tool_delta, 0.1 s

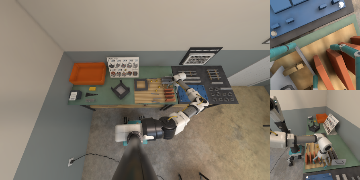R 507 1146 477, 2 99 -14, -80 -7 -60, 113, tips 0 -67 199, 48 28 200, -57 34 199. Base. Camera 1974, -1 92 39, 100 1 0

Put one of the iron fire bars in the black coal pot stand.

R504502466500500500480t500514500i492496499m515484500 B500500500
